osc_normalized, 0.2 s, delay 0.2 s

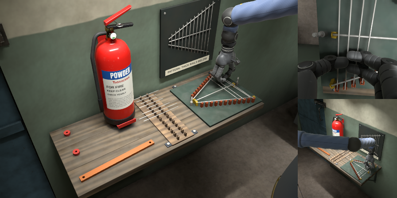R 416 -961 43, -2 1 -100, 58 81 -1, 0, tips 0 -9 158, 15 8 160, -15 8 160. Base. Camera 289 333 925, 31 -71 -63, -92 -39 -2

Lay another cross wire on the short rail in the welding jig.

[0.008, -0.006, -0.008, 0.002, -0.006, 0.001, 1.00, 0.000, 0.000, 0.000, 0.000, 0.000, 0.000, 0.000, 0.000, 0.000, 0.000, 0.000, 0.000]
